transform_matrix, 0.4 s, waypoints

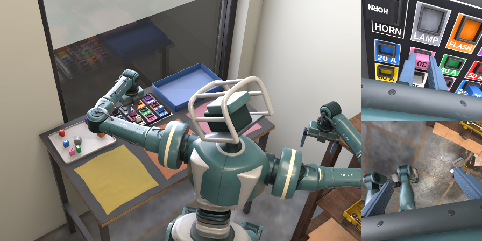R 327 -320 153, 0 0 -100, -1 -100 0, 110. L 378 524 47, 0 0 -100, 81 -59 0, 22. Base. Camera -1021 -112 1493, 69 19 -70, 30 -95 3
right matrix: 1.000 -0.008 0.001 0.327 -0.008 -1.000 0.004 -0.320 0.001 -0.004 -1.000 0.153; gripper: 0.110
left matrix: 0.588 0.809 -0.003 0.378 0.809 -0.588 0.000 0.524 -0.002 -0.002 -1.000 0.047; gripper: 0.022
base: 0.000 0.000 0.000

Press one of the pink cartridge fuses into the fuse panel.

right matrix: 1.000 -0.008 0.001 0.327 -0.008 -1.000 0.005 -0.321 0.001 -0.005 -1.000 0.153
left matrix: 0.588 0.809 -0.004 0.378 0.809 -0.588 -0.001 0.524 -0.003 -0.003 -1.000 0.047; gripper: 0.000
